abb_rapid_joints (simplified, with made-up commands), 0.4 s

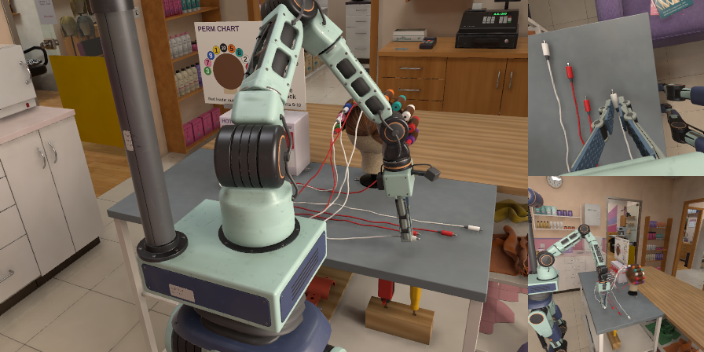R joints -14 52 -42 118 59 27 14, 426 -193 53, 2 -16 -99, -99 -11 0, 12. Torso joints 427. Base. Camera -581 -360 702, 79 44 -43, 45 -89 -8
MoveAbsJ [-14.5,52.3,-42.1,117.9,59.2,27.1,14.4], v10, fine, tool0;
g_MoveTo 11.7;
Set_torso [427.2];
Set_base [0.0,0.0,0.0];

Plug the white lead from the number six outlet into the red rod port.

MoveAbsJ [-16.3,46.0,-43.5,117.1,50.7,29.1,5.3], v150, fine, tool0;
g_MoveTo 6.8;
